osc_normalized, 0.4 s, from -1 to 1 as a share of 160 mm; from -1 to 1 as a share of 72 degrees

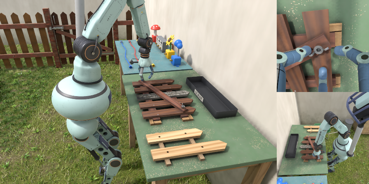R 324 173 74, 0 1 -100, 58 81 1, 51, tips 0 -34 147, 29 17 147, -29 17 147. Base. Camera 64 -1003 673, 16 84 -51, 98 -18 0

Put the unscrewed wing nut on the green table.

[-0.116, -0.060, -0.040, 0.000, 0.000, 0.000, 0.29, 0.000, 0.010, -0.001, 0.000, 0.000, 0.000, 0.000, 0.000, 0.000, 0.000, 0.000, 0.000]
